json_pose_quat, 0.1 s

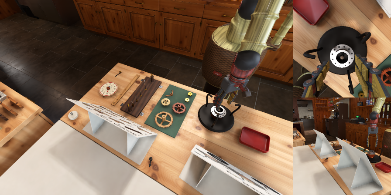R 494 152 148, 0 0 -100, 84 -55 0, 62. Base. Camera 1071 211 810, -41 -47 -78, -68 73 -8
{"arm": {"position": [0.494, 0.152, 0.148], "rotation": [0.001, -0.880, -0.476, 0.000], "gripper": 0.062}, "base": [0.000, 0.000, 0.000]}

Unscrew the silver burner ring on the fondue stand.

{"arm": {"position": [0.495, 0.153, 0.112], "rotation": [0.001, -0.880, -0.475, -0.001]}}
